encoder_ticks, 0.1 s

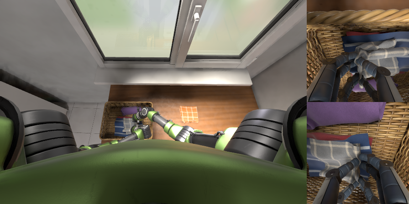R joints -48 4 60 55 -46 97, 295 136 64, -7 12 -99, 12 -98 -13, 0, tips 0 -5 145, 12 11 145, -12 8 147. L joints -60 -20 83 -30 -96 -30, 219 134 64, 13 5 -99, 14 99 7, 0, tips 0 4 144, 12 -9 144, -12 -6 147. Torso joints 841. Base. Head 0 69. Camera 88 1 1071, 36 0 -93, 0 -100 0
1507,2092,2729,2676,1528,3156,0,0,-5,145,12,11,145,-12,8,147,1371,1820,2995,1701,951,1704,0,0,4,144,12,-9,144,-12,-6,147,841,0,0,2048,2048,2830

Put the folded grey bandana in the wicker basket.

1532,2084,2709,2708,1525,3101,0,0,15,133,12,-3,139,-12,-10,138,1341,1859,2938,1714,943,1733,0,0,-14,134,12,1,140,-12,12,138,841,0,0,2048,2047,2830
